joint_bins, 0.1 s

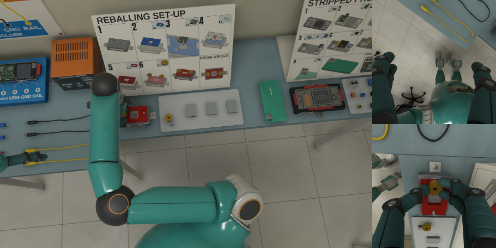R joints 167 -24 129 95 72 89 173, 534 -105 52, 1 0 -100, 91 -42 1, 14, tips 0 -16 145, 12 16 147, -12 15 146. L joints 164 70 -87 85 -54 115 -34, 469 194 274, 0 0 -100, 0 -100 0, 126, tips 0 75 145, 12 -74 147, -12 -74 147. Torso joints 277. Base. Camera 162 -96 987, 23 -16 -96, -58 -81 0

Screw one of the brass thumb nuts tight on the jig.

128 128 128 128 128 128 127 0 128 120 132 128 136 131 128 134 130 128 128 128 128 128 128 128 255 128 128 128 128 128 128 128 128 128 128 128 128 128
